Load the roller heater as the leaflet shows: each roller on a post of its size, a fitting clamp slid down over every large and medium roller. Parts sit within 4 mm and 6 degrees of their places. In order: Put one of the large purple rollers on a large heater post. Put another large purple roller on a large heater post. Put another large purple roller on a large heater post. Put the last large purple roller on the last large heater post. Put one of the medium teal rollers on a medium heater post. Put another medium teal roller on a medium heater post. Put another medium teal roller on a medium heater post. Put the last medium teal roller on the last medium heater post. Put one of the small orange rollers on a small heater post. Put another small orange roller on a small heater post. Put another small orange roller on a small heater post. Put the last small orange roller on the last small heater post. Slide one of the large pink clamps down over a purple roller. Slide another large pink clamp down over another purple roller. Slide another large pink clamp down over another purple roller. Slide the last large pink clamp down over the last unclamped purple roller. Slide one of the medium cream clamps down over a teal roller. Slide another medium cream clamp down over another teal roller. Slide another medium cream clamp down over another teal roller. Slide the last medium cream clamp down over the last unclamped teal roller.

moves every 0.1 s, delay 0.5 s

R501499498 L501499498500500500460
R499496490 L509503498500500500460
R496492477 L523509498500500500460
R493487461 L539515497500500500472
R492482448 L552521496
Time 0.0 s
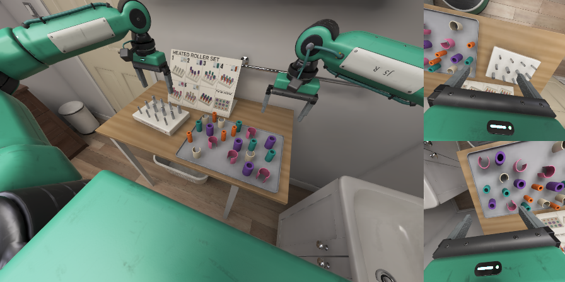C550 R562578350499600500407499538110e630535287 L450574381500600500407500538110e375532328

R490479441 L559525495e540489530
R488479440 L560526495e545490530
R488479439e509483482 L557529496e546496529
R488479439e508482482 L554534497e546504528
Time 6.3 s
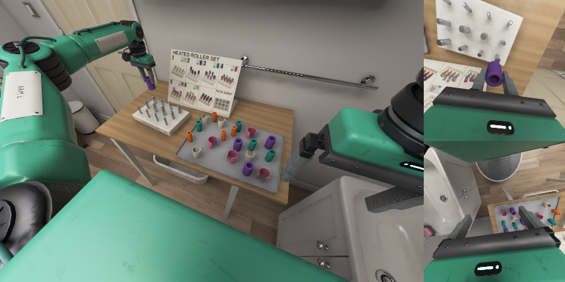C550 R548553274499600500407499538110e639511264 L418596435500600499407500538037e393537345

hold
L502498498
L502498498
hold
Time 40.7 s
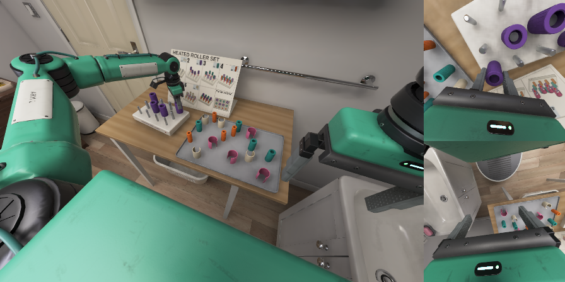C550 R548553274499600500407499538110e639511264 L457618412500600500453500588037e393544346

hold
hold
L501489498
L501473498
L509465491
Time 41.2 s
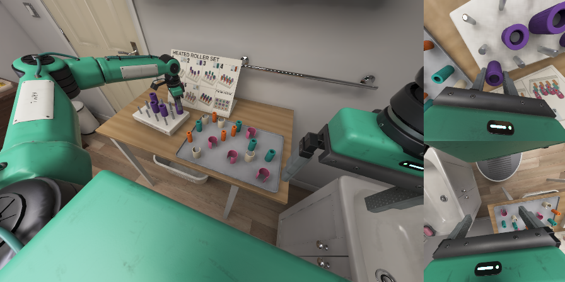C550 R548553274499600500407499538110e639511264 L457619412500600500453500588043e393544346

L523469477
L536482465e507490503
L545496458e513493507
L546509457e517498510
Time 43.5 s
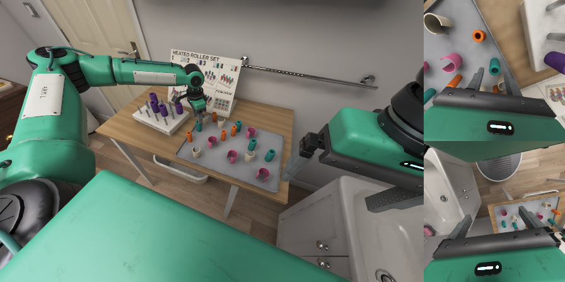C550 R548553274499600500407499538110e639511264 L485618385500600500453500588048e401541350

L500503498
hold
hold
L500499499500500500478
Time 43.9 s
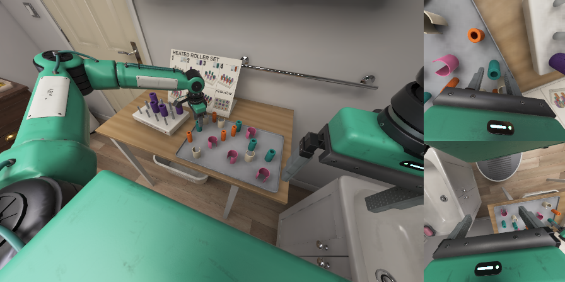C550 R548553274499600500407499538110e639511264 L485624386500600500453500588048e402544351

hold
hold
hold
L500497499
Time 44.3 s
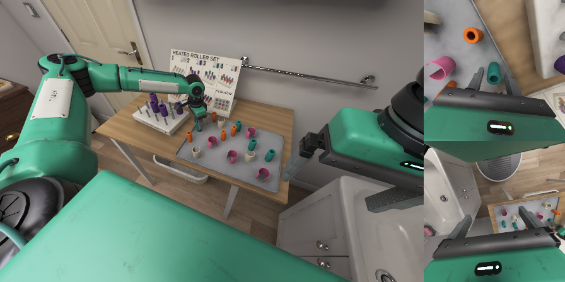C550 R547553274499600500407499538110e639511264 L485627386500600500453500588048e402546351

L500486499500500500495
L500473498e498489498
L500460498e498482497
L499452499e498479496
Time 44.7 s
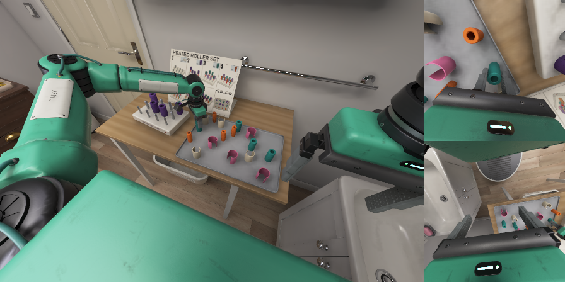C550 R548553274499600500407499538110e639511264 L485627386500600500453500588030e402546351

L489451504
L477456510
L463470516
L453483521
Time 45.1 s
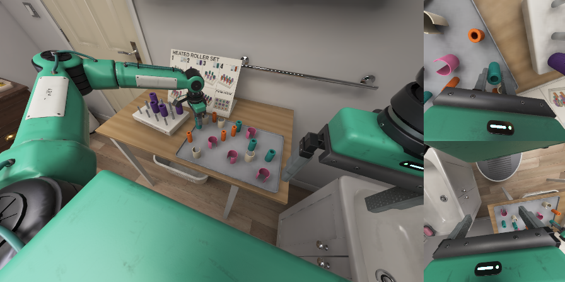C550 R547553274499600500407499538110e639511264 L485618386500600500453500588030e401541350

L448492524e477503485
L447495524e479502485
L447496524
L448496524
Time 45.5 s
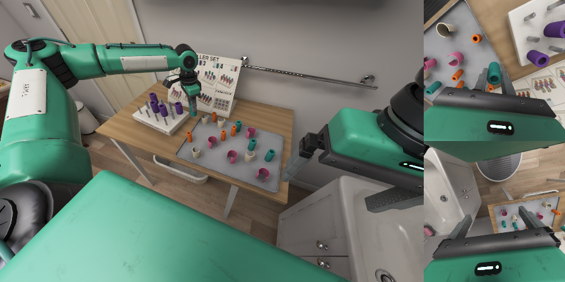C550 R547553274499600500407499538110e639511264 L478601389500600500453500588030e397536347

L447496524
L447496524e490503492
L448496524e494501495
L449497524e496501496
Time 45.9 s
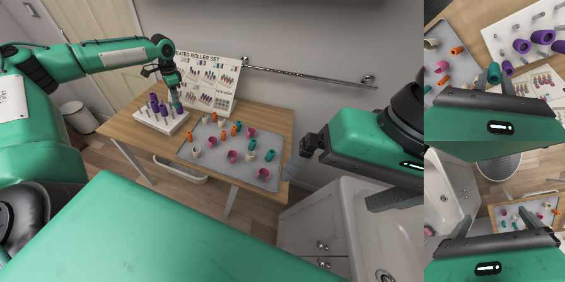C550 R548553274499600500407499538110e639511264 L453597401501600500453501588030e384538338

L451500523
L455503520
L468508514
L482509508
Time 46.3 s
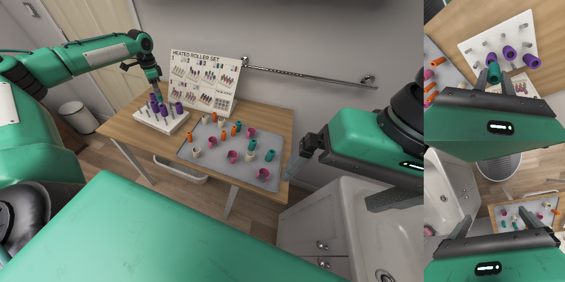C550 R548553274499600500407499538110e639511264 L433597410501600499453501588030e380540335

L494506503
hold
L501498498
hold
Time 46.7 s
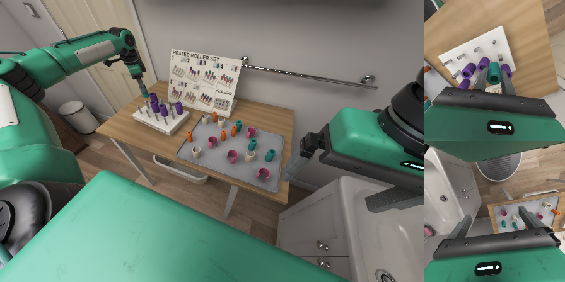C550 R548553274499600500407499538110e640511264 L411598420500600499453501588030e378542333

hold
hold
hold
L502498498
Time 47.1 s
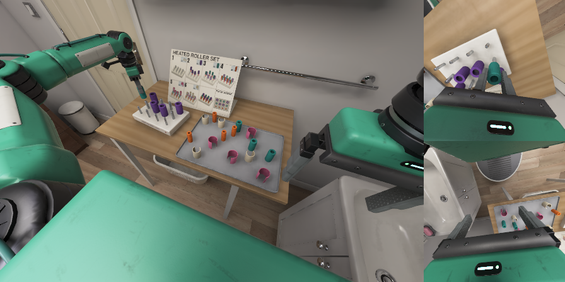C550 R548553274499600500407499538110e639511264 L409600422500600500453500588030e378543334

hold
hold
hold
L500504500
L499509500
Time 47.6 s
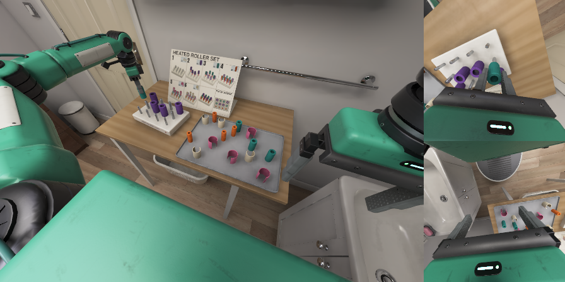C550 R548553274499600500407499538110e639511264 L409600421500600500453500588030e378543334

L499511500
L500510499
L501510499
L501512498
L501518499e503503503
